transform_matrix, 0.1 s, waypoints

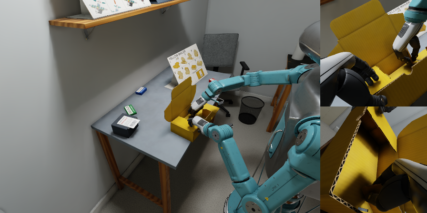R 581 -85 23, 27 -17 -95, 50 87 -1, 0, tips 14 41 123, 17 53 123, 2 51 125. L 497 83 81, 33 -34 -88, -89 21 -42, 34, tips 15 -22 124, 21 -72 125, 4 -71 124. Base. Camera 260 734 734, 47 -65 -60, -83 -55 -5
right matrix: -0.822 0.501 0.271 0.581 0.471 0.865 -0.170 -0.085 -0.320 -0.012 -0.947 0.023; gripper: 0.000; thumb: 0.014 0.041 0.123; index: 0.017 0.053 0.123; middle: 0.002 0.051 0.125
left matrix: -0.328 -0.885 0.330 0.497 -0.915 0.210 -0.345 0.083 0.236 -0.415 -0.879 0.081; gripper: 0.034; thumb: 0.015 -0.022 0.124; index: 0.021 -0.072 0.125; middle: 0.004 -0.071 0.124
base: 0.000 0.000 0.000

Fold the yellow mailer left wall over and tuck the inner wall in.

right matrix: -0.821 0.503 0.269 0.581 0.473 0.864 -0.172 -0.084 -0.319 -0.014 -0.948 0.021; thumb: 0.015 0.067 0.110; index: 0.019 0.037 0.115; middle: 0.005 0.038 0.118
left matrix: -0.337 -0.901 0.272 0.501 -0.921 0.255 -0.296 0.082 0.197 -0.350 -0.916 0.076; gripper: 0.061; thumb: 0.015 -0.011 0.124; index: 0.021 -0.082 0.125; middle: 0.004 -0.091 0.125
